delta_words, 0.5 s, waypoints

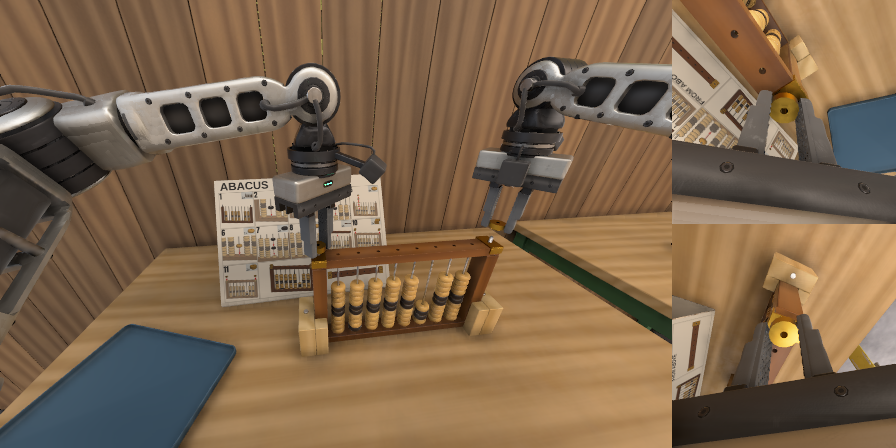R 290 179 358, 0 100 0, 69 0 -72, 25. L -29 195 309, 0 100 0, -64 0 -77, 23. Base. Head 17 27. Camera 418, 0 45 89, 100 0 0

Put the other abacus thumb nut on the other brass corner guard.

R left 2 down 1 near 2 close 24 L down 4 close 23 B500500500 E499500
